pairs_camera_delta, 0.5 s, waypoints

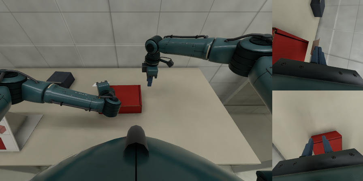R 72 -49 601, -2 67 74, 2 74 -67, 30. L -188 -21 567, -46 -40 79, -3 -89 -46, 0. Base. Head 0 48. Camera 568, 0 -67 -74

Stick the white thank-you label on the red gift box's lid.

R: position x=+0 y=+0 z=+0 | L: position x=+118 y=+19 z=-18 rotation rx=-2.0 ry=-2.4 rz=+0.0 grip=-1 | base forward=+0 left=+0 turn_left=+0.0
